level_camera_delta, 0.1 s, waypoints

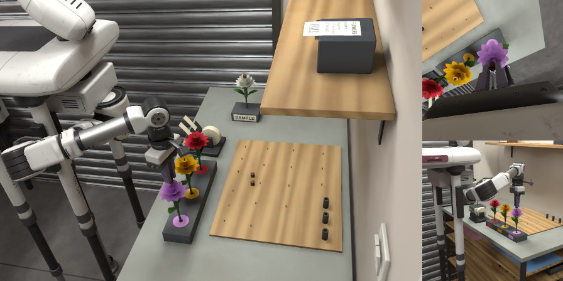R -200 766 874, 0 100 0, -48 0 -88, 14. Base. Camera 997, -6 60 80, 99 10 0

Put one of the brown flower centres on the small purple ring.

R500505500500501500486 B501500500
